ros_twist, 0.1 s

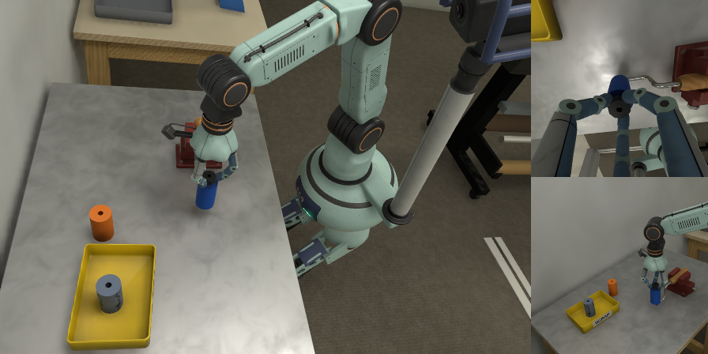R 432 81 134, 1 1 -100, -81 -58 -1, 24, tips 0 -20 146, 19 2 144, -14 15 146. Base. Camera 706 622 828, -42 -53 -73, -89 42 20

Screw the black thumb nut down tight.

twist: {linear: {x: 0.001, y: 0.004, z: -0.002}, angular: {x: 0.00, y: -0.01, z: -0.25}}
gripper: {position: 0.009}
thumb: {thumb_x: 0.000, thumb_y: 0.000, thumb_z: 0.000}
index: {index_x: -0.005, index_y: 0.025, index_z: -0.002}
middle: {middle_x: -0.014, middle_y: -0.012, middle_z: -0.012}
cmd_vel: {linear: {x: 0.000, y: 0.000}, angular: {z: 0.00}}
